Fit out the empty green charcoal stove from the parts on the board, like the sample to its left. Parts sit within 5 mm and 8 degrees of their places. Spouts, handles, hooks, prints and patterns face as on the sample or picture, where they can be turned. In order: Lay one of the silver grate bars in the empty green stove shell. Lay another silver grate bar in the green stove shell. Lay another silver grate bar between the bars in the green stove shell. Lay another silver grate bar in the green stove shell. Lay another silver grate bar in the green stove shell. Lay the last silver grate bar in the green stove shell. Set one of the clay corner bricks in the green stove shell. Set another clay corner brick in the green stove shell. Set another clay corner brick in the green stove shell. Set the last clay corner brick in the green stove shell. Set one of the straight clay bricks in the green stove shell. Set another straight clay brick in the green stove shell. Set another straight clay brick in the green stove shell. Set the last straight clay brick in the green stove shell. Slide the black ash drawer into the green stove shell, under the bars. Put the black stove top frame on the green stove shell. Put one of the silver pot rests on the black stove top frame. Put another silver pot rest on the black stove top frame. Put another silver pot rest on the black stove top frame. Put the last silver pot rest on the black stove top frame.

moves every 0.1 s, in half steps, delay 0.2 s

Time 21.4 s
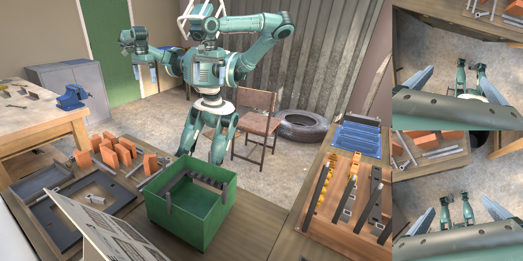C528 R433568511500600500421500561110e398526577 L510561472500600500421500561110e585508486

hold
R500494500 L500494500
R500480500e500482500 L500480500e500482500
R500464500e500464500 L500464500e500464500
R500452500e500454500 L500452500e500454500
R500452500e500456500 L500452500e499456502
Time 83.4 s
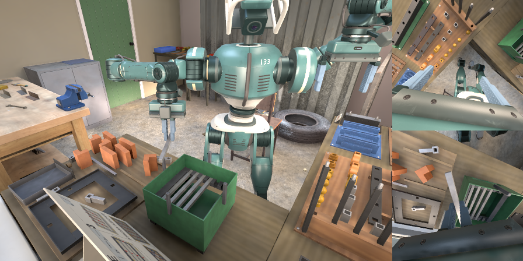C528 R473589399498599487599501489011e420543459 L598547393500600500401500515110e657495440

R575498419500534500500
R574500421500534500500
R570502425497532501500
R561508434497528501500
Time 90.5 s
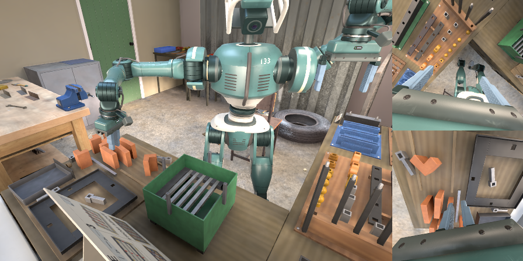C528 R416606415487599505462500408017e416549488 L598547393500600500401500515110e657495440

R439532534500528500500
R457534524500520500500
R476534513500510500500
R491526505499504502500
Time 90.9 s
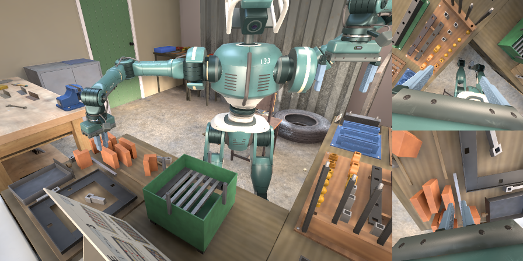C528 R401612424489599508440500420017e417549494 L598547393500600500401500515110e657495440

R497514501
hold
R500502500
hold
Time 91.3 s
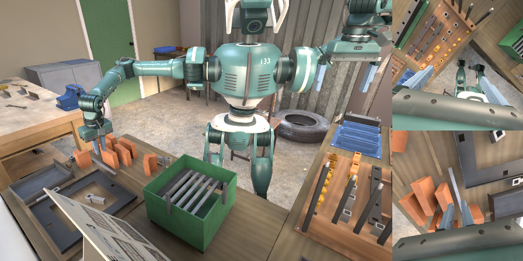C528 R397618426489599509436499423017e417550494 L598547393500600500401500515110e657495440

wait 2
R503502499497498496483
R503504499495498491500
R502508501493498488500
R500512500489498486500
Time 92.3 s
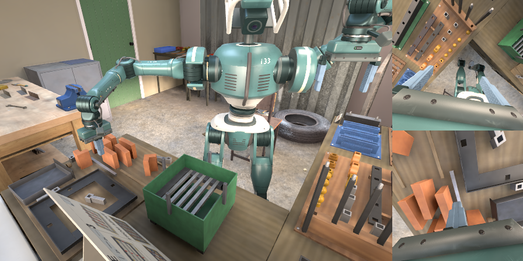C528 R398621426498600502438500422000e417549496 L598547393500600500401500515110e657495440

R502560501
R501552503
R500536500
R500522500
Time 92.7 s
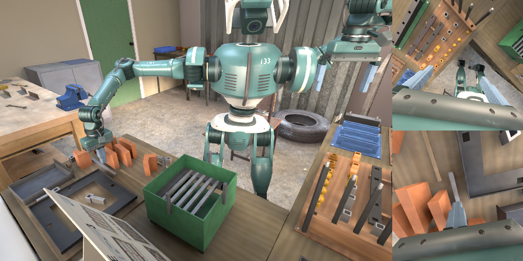C528 R398630426500600501438500422000e417550493 L598547393500600500401500515110e657495440

R501514498
R504510497
R510508494
R518508486
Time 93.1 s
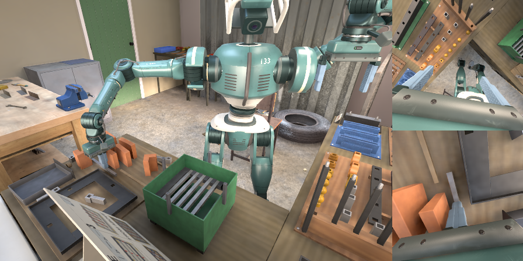C528 R398637426500600500438500422000e417551491 L598547393500600500401500515110e657495440

R518508486
R520508487
R520508487
R520508486
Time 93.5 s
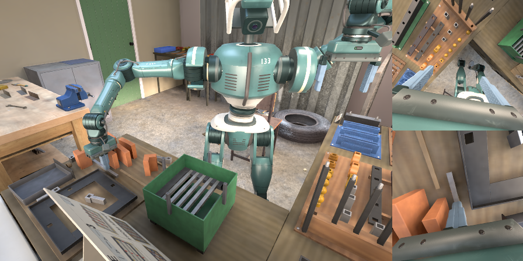C528 R401637423500600500438500422000e417551490 L598547393500600500401500515110e657495440

R520508486
R520508486
R520508486
R520508486
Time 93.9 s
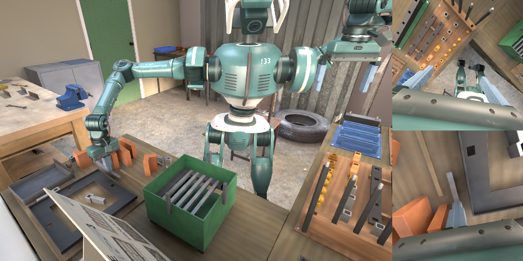C528 R404637421499600500438500422000e416552488 L598547393500600500401500515110e657495440

R516502490
R509496495
R503490499503500504500
R500486500504500506523
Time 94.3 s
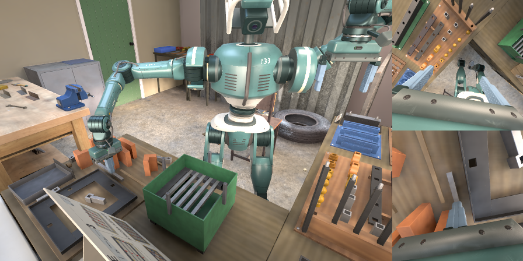C528 R407637418499600500438500422000e416552486 L598547393500600500401500515110e657495440

R500486500506500510500
R500488500506500510500
R498490499506500510500
R498492499507500508500
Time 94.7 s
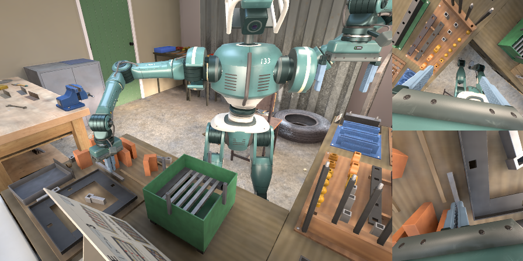C528 R408635418495600503438500422008e416552486 L598547393500600500401500515110e657495440

R500494500506500505500
R500496500505500504500
hold
hold
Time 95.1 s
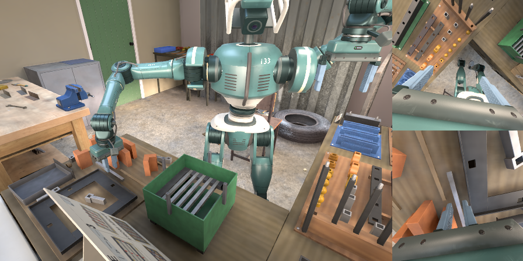C528 R408633418490599508438500422023e416552484 L598547393500600500401500515110e657495440

hold
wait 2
R499510502
R499520502500498500500
R499526502
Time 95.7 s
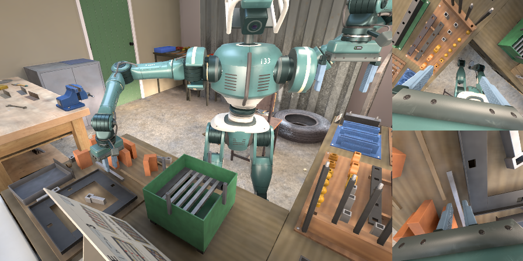C528 R408633418489599509438500422023e416552484 L598547393500600500401500515110e657495440

R500524500
R501516498
R500510500
hold
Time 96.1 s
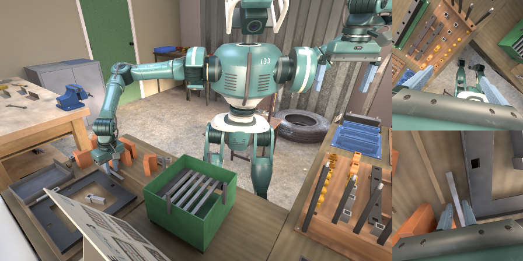C528 R408638418489599509439500421023e416553482 L598547393500600500401500515110e657495440

hold
R500500500500500500477
hold
hold
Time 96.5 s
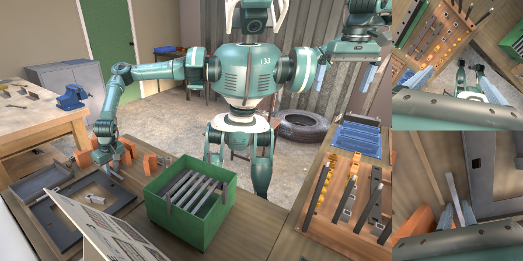C528 R408639418488599509438500421023e416553482 L598547393500600500401500515110e657495440

hold
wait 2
R500486500
R500466500
R499434497
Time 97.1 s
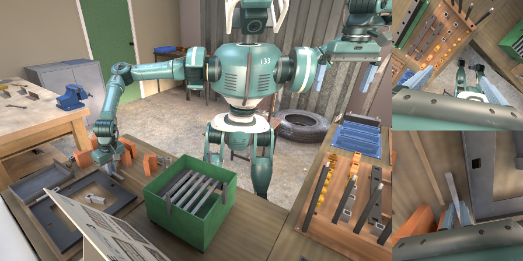C528 R408639418488599509438500421012e416553482 L598547393500600500401500515110e657495440

R501410498
R504394495500498500500
R515394492500494500500
R539410479500482500500
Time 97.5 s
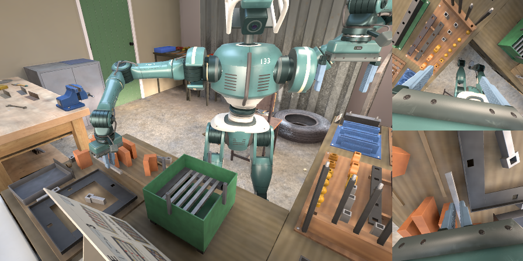C528 R407627418489599508438500421011e416551486 L598547393500600500401500515110e657495440

R564426465500470500500
R580442455500462500500
R586448451500458500500e500490446 Le500500500
R589450450500458500500e503486439
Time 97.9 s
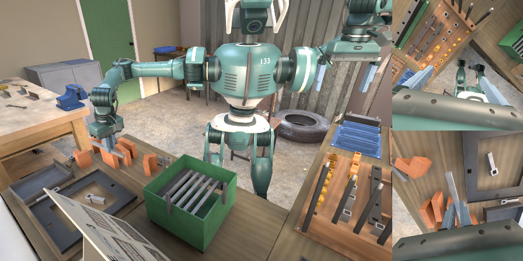C528 R413609415488599507446499416011e416550485 L598547393500600500401500515110e657495440

R588448452500458500500e506486434
R591452451501458498500e510486429
R592458449500458500500e515482425
R594466448500456500500
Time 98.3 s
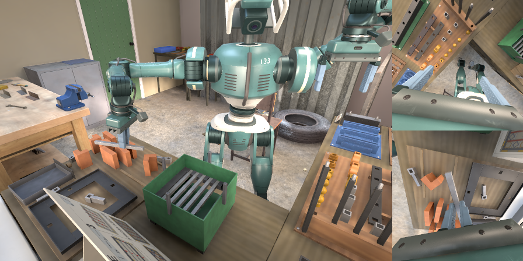C528 R434596404486599503477499403011e417547473 L598547393500600500401500515110e657495440

R596478449500454500500
R596488449500454500500
R597494447500454500500
R597498447500456500500
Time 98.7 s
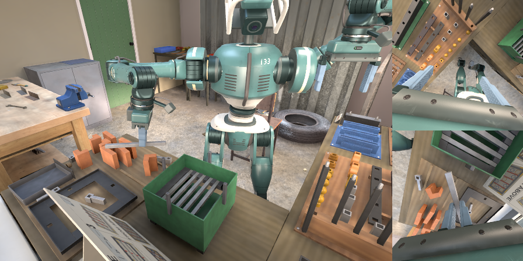C528 R454589393486599499509500400011e421544456 L598547393500600500401500515110e657495440

R597500447498456499500
R600500446498454499500
R597498447500454500500
R597498447500454500500e566490430
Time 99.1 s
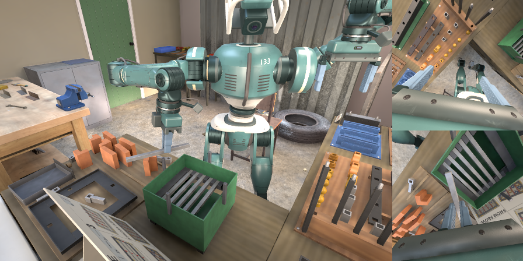C528 R475589381487599494542500409011e430543439 L598547393500600500401500515110e657495440

R596498449498456499500e567492437
R593500452498458499500e568492444
R581508457498462499500
R557528470498474499500
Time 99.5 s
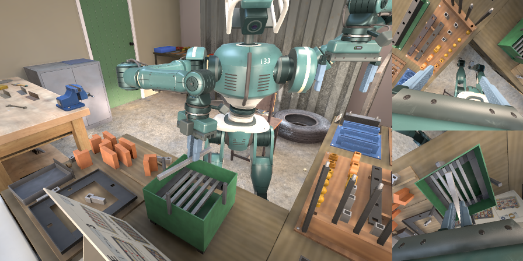C528 R495589370490599491569501428011e444542424 L598547393500600500401500515110e657495440

R530548484498486499500
R512552495500494500500
R503544499
R500530500
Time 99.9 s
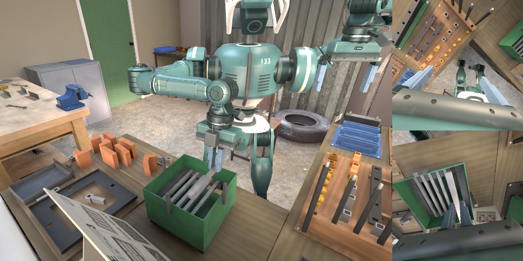C528 R508594364492599488583500444011e453544416 L598547393500600500401500515110e657495440

R499516502
hold
R498500499
hold
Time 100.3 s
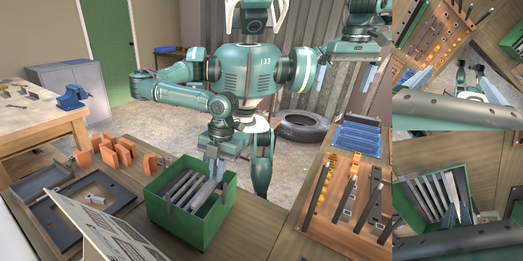C528 R509602363492599489583500444011e454547416 L598547393500600500401500515110e657495440

R500498500
hold
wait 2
R500510500
R500524500497498501500
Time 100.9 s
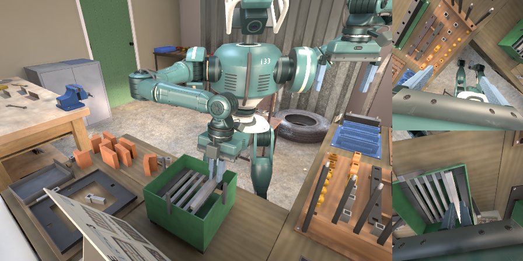C528 R509602363492599489583500444011e453548416 L598547393500600500401500515110e657495440

R501546503
R501556503
R500554500
R500540500
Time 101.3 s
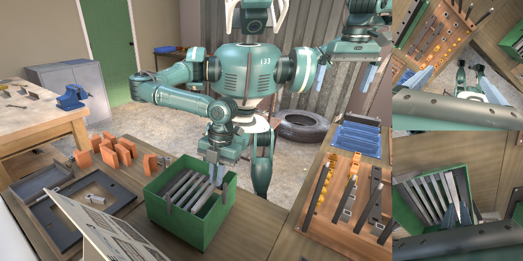C528 R509607363492599488584500445011e453550416 L598547393500600500401500515110e657495440

R500524500
R500512500
R500504500
hold
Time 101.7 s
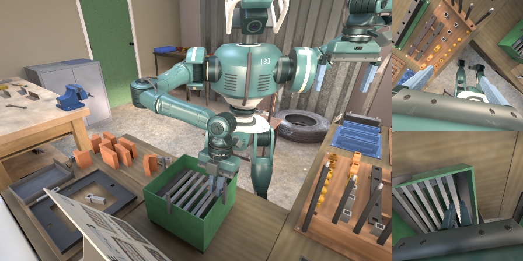C528 R509616363492599488584500445011e454555416 L598547393500600500401500515110e657495440

hold
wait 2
R500506500
R500512500501502498500
R500514500
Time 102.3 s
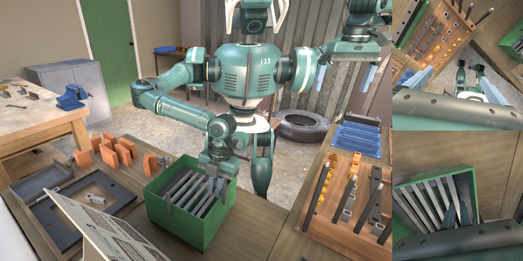C528 R509617363492599488584500445011e454555416 L598547393500600500401500515110e657495440

R501510498500500500510
R500506500500500500506
R500502500500500500500
hold
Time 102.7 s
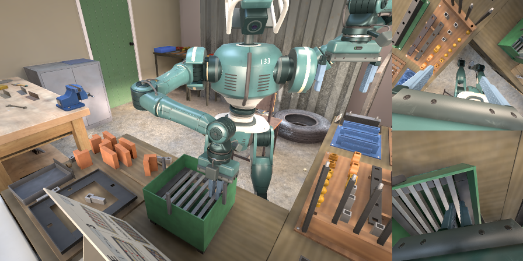C528 R508619363493599488583500444015e454556416 L598547393500600500401500515110e657495440

hold
hold
R500484500
R500466500
R500436500
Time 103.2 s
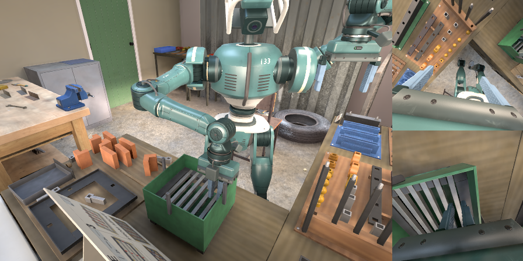C528 R508620363493599488583500444017e454556416 L598547393500600500401500515110e657495440

R500412500
R500398500
R496404503
R482424514503494499500
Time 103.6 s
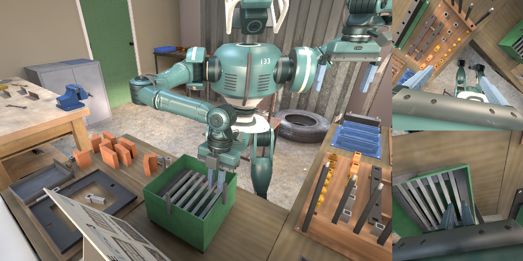C528 R509607363493599488583499445017e453551416 L598547393500600500401500515110e657495440

R464450529503488499518
R440476549503482499500
R424492565504478497500
R414500571505474498500e417502579
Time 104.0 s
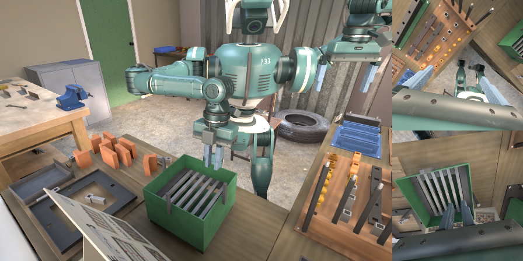C528 R505591366494599489585499448017e449544419 L598547393500600500401500515110e657495440

R413502573505474498500e426500584
R413502573507474499500
R414502571507474499500
R414504571507474499500
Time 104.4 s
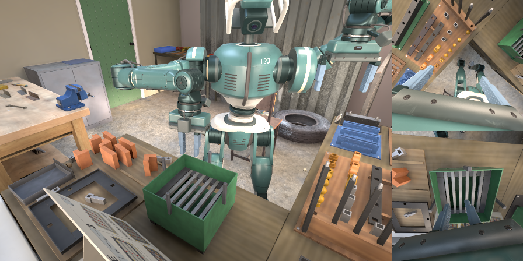C528 R488590381497599490593499464036e433544435 L598547393500600500401500515110e657495440

R413508573507474499500
R416522570504474500500
R421538566504476500500
R428558561506478501500
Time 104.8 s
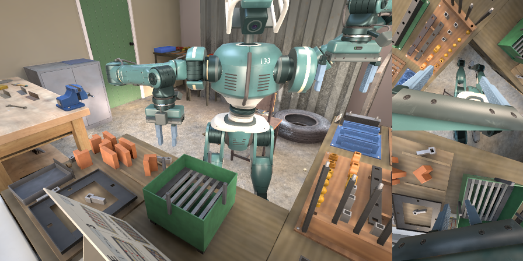C528 R469591396499600495598500483035e421546456 L598547393500600500401500515110e657495440

R433570554506480501500
R443570548504482500500
R451566541502486501500
R466554528502490501500
